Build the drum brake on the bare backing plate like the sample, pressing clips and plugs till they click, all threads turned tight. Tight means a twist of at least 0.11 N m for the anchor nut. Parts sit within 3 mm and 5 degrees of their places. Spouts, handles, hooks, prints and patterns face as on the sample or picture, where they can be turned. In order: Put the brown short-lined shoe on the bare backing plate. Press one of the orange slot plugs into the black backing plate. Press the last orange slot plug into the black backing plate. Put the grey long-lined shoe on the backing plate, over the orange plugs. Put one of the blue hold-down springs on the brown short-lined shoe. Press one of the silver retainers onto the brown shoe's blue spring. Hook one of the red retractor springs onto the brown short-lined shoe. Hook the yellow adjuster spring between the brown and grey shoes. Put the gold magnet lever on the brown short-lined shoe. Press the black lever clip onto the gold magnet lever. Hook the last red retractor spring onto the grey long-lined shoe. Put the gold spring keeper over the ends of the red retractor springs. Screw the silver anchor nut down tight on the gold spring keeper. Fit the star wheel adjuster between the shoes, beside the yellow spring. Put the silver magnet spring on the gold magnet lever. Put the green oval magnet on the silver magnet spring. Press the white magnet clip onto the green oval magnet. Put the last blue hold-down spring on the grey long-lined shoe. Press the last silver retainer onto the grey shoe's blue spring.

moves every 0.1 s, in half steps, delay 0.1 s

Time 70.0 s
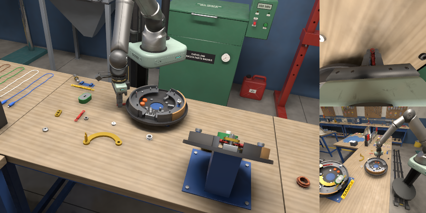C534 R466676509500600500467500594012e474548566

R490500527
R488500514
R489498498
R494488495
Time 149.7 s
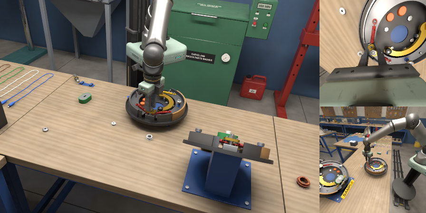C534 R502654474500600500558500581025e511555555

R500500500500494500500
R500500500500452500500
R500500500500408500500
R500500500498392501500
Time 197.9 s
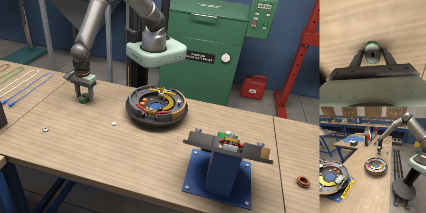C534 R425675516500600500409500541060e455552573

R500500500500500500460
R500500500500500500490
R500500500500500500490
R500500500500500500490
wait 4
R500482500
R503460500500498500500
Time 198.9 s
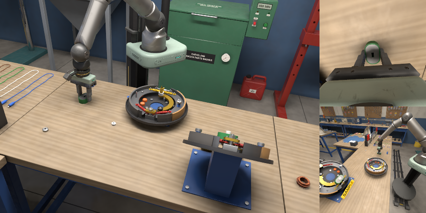C534 R425675516500600500409500542041e455552573

R514432499500492500500
R529412499500484500500
R549410499500474500500
R568422497500462500500
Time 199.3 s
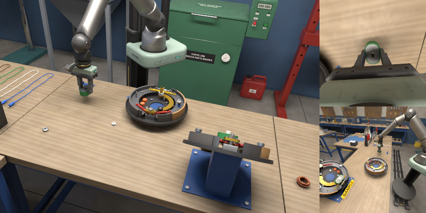C534 R428662516500600500407500536041e460545578

R583442498500454500500e534460532
R592456496500450500500
R596468496500446500500
R601478495500444500500
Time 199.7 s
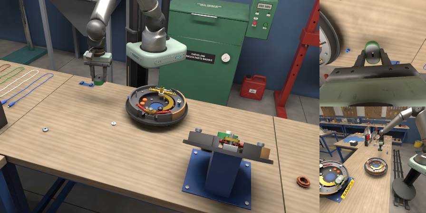C534 R446648516500600500400500503041e468535585

R604488495500442500500
R605494497500442500500
R605496497502444499500
R602496497502444499500
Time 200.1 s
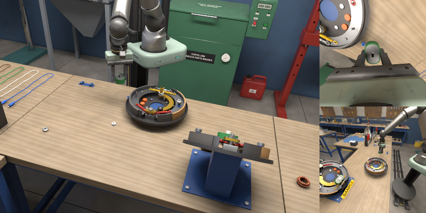C534 R469645515500600500409500459041e476531587

R602498497500442500500
R605498497500442500500
R602498497500446500500e515504486
R594498495500448500500
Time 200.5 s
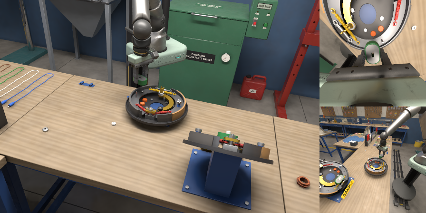C534 R492645514500600500436500423041e482531585

R579498496499456498500
R565498497499466498500
R543498498500476500500
R526498498500486500500
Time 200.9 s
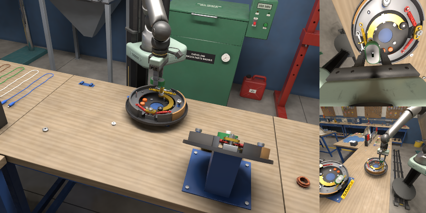C534 R510645513500600500465500406041e485532581

R510498500500494500500
hold
hold
R500498500
hold
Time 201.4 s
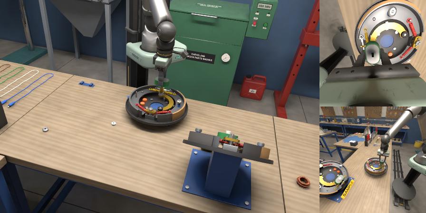C534 R514645513500600500472500404041e486532580

hold
R500502500
R500508500
R501512502
R501510502
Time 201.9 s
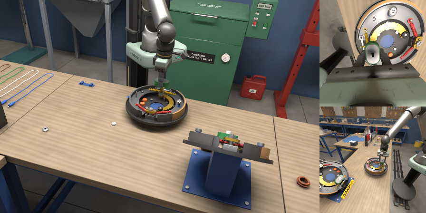C534 R514647513500600500472500404041e486533580

R500508500
R500510500
R500518500
R502526499
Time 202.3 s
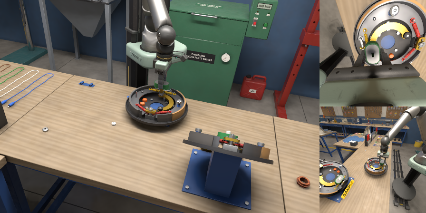C534 R514650513500600500472500404041e485534578

R500530500
R498528501
R500516500
hold
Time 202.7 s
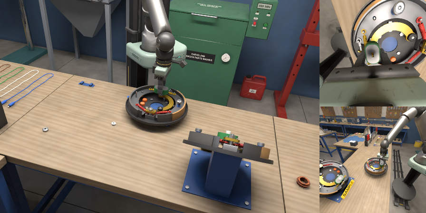C534 R514656513500600500472500404041e485536574

hold
R500502500500500500510
R500502500500500500506
hold
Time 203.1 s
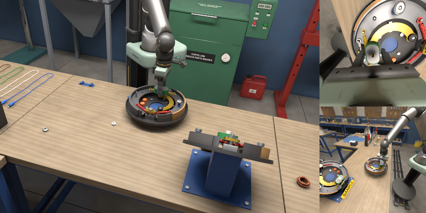C534 R514656513500600500472500404051e485537574

hold
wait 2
R500476500
R496454498500502500500
R477452482500514500500
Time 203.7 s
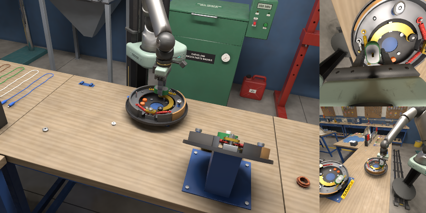C534 R514654513500600500472500404047e486536575

R454460462500528500489
R436478448502538499500
R426494440500544500500
R422502436500546500500e473530470
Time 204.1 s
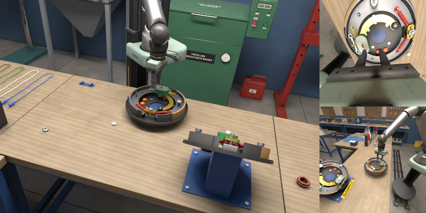C534 R505646506500600500454500411036e483535577

R424500437500546500500
R421500437500546500500
R424502437498546501500
R422506436498546501500
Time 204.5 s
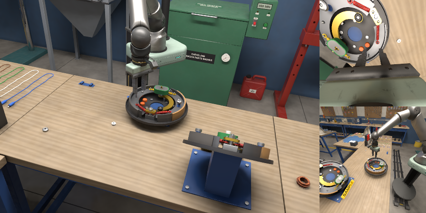C534 R488646492501600501426501433036e478543570

R424514437500546500500
R427530442500544500500
R437546449498538501500
R459566465498524501500
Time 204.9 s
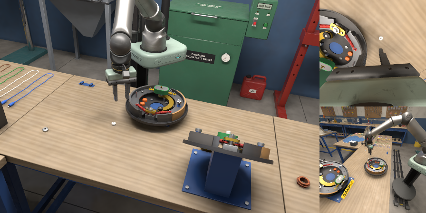C534 R471649478501600501407501463036e474554560

R480580483500512500500
R492574493e487542480
R499558498
R500538500
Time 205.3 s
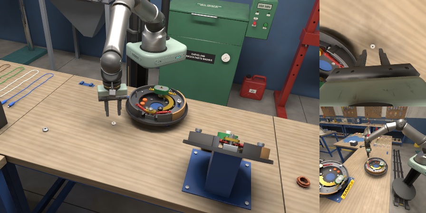C534 R465665473500600501403501475036e472566553

R503524500
R501510502
hold
R500500500
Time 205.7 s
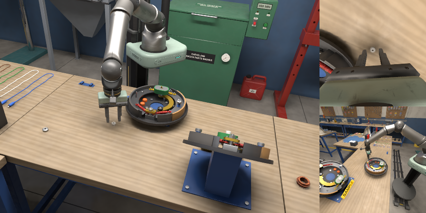C534 R465671473500600500403500475036e471569552

hold
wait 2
R500512500
R500524500
R500524500
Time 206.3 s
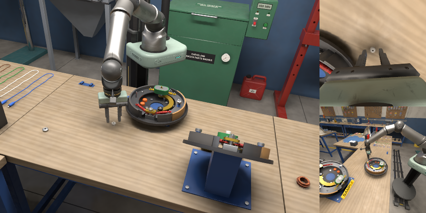C534 R465672473500600500403500475036e471569551

R499516498
R497508500
R498504501
hold
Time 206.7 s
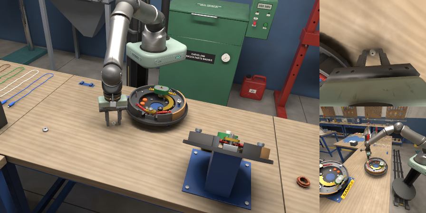C534 R465676473500600500403500475036e471572550

hold
R500500500498500501464
hold
R500500500500500500500
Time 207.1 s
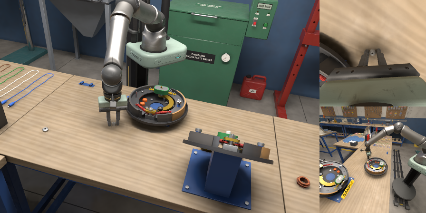C534 R465676473500600500403500475017e471571550

hold
hold
hold
R502482499
R503460500
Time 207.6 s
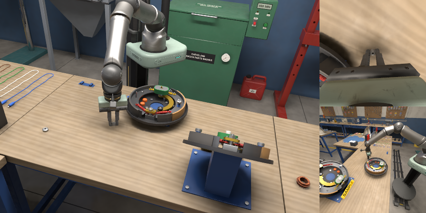C534 R465676473500600500403500475016e471571550

R508432507
R516414515
R532410526
R547420537
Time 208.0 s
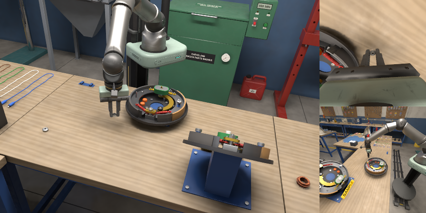C534 R466662474500600499403500475016e473562555

R561438549
R571456559e526436545
R576474563502502499500e528444544
R578486564e533452541
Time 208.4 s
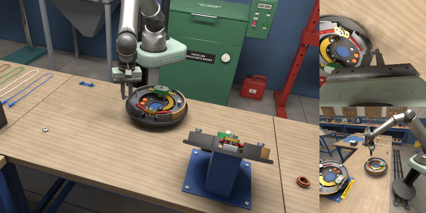C534 R480648485500600499403500475016e479546565

R580494565e536458538
R579498566e535462537
R578500564
R574500560
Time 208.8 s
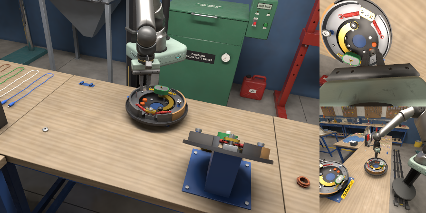C534 R497646500500600500403500476016e487536574

R563500551
R550500540
R533500528
R519500516
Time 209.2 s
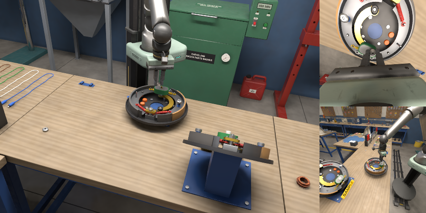C534 R511646511500600500403500476016e494531580

R510500507
hold
hold
hold
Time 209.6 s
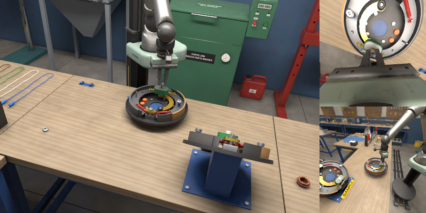C534 R514646513500600500403500476016e495530581

hold
R500506500
R500510500
R500512500
R500514500
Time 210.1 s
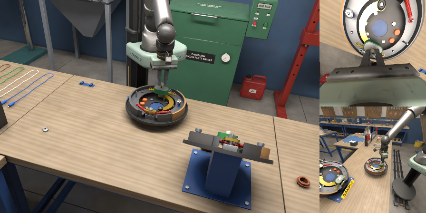C534 R514648513500600500403500476016e495531580

R500514500
R500512500
R500510500
R502512499
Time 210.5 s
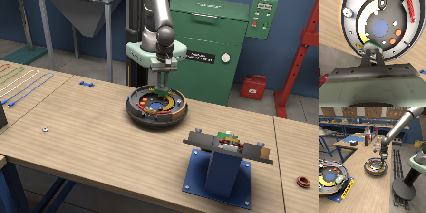C534 R514650513500600500403500476016e495532579

R502514499
R503518498
R506524495
R506530495
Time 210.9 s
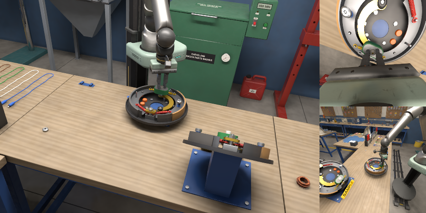C534 R514652513500600500403500476016e495532578

R508532494
hold
hold
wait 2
R505520496
